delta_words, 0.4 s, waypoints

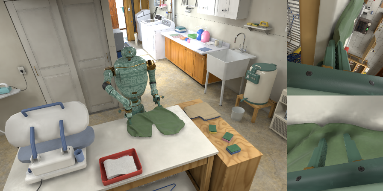R -224 1140 1423, 1 100 -8, -23 8 97, 35. L 86 1140 1663, 21 33 -92, 10 -94 -32, 3. Base. Camera 1162, -4 51 86, 100 8 0

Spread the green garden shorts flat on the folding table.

R down 2 L right 0 tipaway 0 close 3 B500500500
